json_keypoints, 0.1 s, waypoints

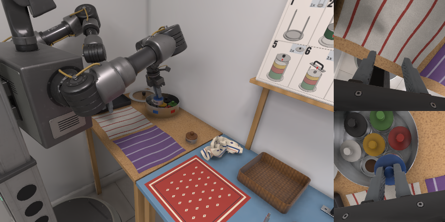R 598 -121 935, 25 -7 -97, -27 -96 0, 17. L 332 0 908, 8 0 -100, 0 -100 0, 46. Base. Camera -222 -756 1418, 71 50 -49, 59 -80 5
{"right": {"points": [567.6, -112.2, 1050.5, 602.6, -103.2, 934.6, 592.8, -138.4, 934.6]}, "left": {"points": [321.8, -0.3, 1027.7, 331.8, -33.2, 908.1, 332.0, 32.8, 908.2]}, "base": [0.0, 0.0, 0.000]}

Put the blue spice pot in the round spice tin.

{"right": {"points": [567.0, -113.6, 1022.6, 599.7, -112.1, 906.7, 594.4, -131.8, 906.7]}, "left": {"points": [321.9, 0.9, 1028.0, 331.9, -32.1, 908.4, 332.0, 34.0, 908.4]}, "base": [-0.3, 0.0, 0.000]}
